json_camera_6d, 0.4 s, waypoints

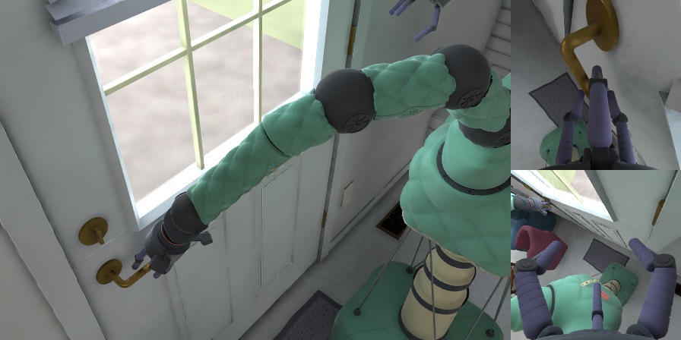R 363 -370 1181, -71 62 32, -23 -64 73, 102. L -235 208 1042, -48 53 70, -66 -74 11, 45. Camera 1769, 0 -72 -70
{"right": {"position": [0.363, -0.370, 1.181], "rotation": [-0.663, -0.450, -0.598, -0.229, -0.638, 0.735], "gripper": 0.102}, "left": {"position": [-0.235, 0.208, 1.042], "rotation": [-0.576, 0.411, -0.706, -0.661, -0.742, 0.108], "gripper": 0.045}}

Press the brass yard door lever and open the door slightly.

{"right": {"position": [0.363, -0.369, 1.181], "rotation": [-0.662, -0.451, -0.599, -0.229, -0.639, 0.735], "gripper": 0.102}, "left": {"position": [-0.237, 0.210, 1.044], "rotation": [-0.576, 0.412, -0.706, -0.662, -0.741, 0.108], "gripper": 0.000}}
